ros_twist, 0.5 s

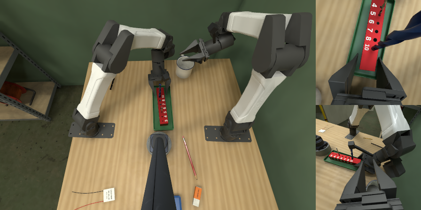R 323 -89 189, -23 90 -38, 86 37 35, 26. L 246 0 21, -52 -7 -85, -13 99 0, 54. Camera -99 2 623, 42 1 -91, 3 -100 0

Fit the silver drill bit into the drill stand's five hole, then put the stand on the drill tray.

right_twist: {linear: {x: 0.000, y: 0.000, z: 0.000}, angular: {x: 0.00, y: 0.00, z: 0.00}}
right_gripper: {position: 0.026}
left_twist: {linear: {x: 0.009, y: 0.001, z: 0.030}, angular: {x: -0.01, y: 0.02, z: 0.03}}
left_gripper: {position: 0.054}
